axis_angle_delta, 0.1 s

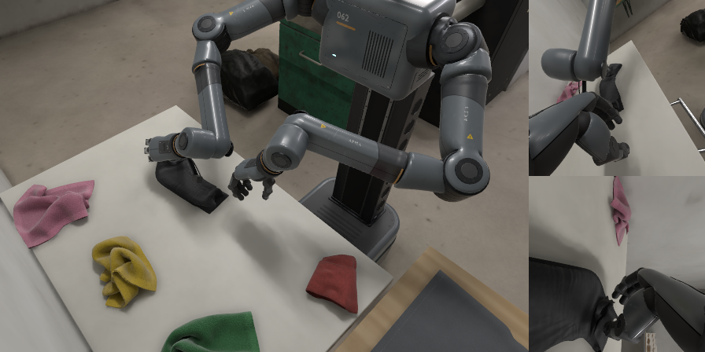R 578 -299 172, -44 -52 -73, 74 -67 2, 41, tips 16 18 123, 26 76 125, 6 76 125, -15 76 121. L 520 9 215, -3 9 -100, -27 96 10, 34, tips 17 -22 124, 26 -73 125, 6 -72 124, -15 -73 121. Base. Camera 941 459 953, -48 -47 -74, -71 71 0

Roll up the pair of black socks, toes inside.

right position: 0.3 0.4 1.0; rotation: 0.67 -0.51 0.54 3.8; gripper: 4.6; thumb: 0.1 -0.4 0.0; index: 0.0 0.4 0.0; middle: 0.0 0.4 0.0; ring: 0.0 0.4 0.0
left position: 0.0 0.0 0.0; gripper: 3.4; thumb: 0.0 0.0 0.0; index: 0.0 0.0 0.0; middle: 0.0 0.0 0.0; ring: 0.0 -0.1 0.0
